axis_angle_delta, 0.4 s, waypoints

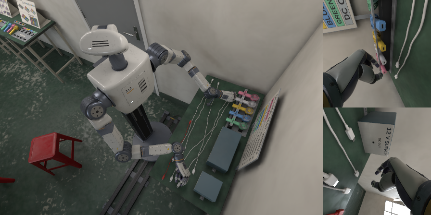R 547 -172 80, 14 -81 -57, 99 14 5, 12, tips 15 28 125, 15 65 125, 6 43 74, -10 40 67, -21 39 60. L 451 582 79, 4 85 -53, -100 2 -5, 10, tips 15 -30 124, 15 -64 125, 6 -44 75, -10 -40 66, -22 -39 59. Base. Camera 638 -242 1214, -41 30 -86, 73 68 -11

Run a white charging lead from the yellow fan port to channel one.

right position: -0.1 0.1 -1.0; gripper: 1.2; thumb: 0.0 0.0 -0.1; index: 0.0 0.0 -0.1; middle: 0.0 0.0 0.0; ring: 0.0 0.0 0.0; little: 0.0 0.0 0.0
left position: 0.1 -0.7 -0.7; rotation: 0.01 -0.01 -1.00 2.5; thumb: 0.0 0.0 0.0; index: 0.0 0.0 0.0; middle: 0.0 0.0 0.0; ring: 0.0 0.0 0.0; little: 0.0 0.0 0.0
base: 0.0 0.0 0.0
